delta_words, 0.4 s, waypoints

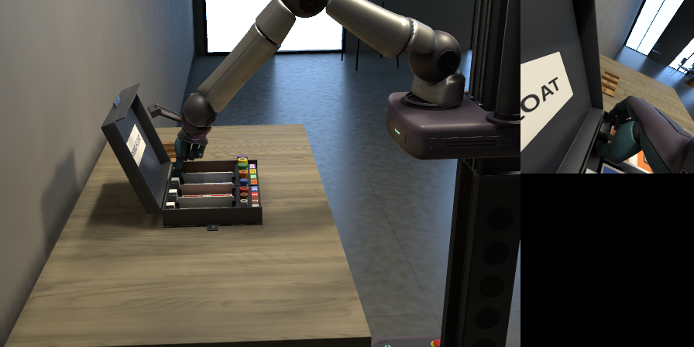R -216 630 1621, -28 96 5, -3 -6 100, 24, tips 15 20 124, 15 74 125, 6 44 72, -10 39 63, -21 40 57. Base. Camera 671, -1 37 93, 100 1 0

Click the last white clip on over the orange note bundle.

R right 40 up 94 near 9 ccw 10 tipright 4 open 8t500494500i500506500m500499502r500500503l500500503 B500500500
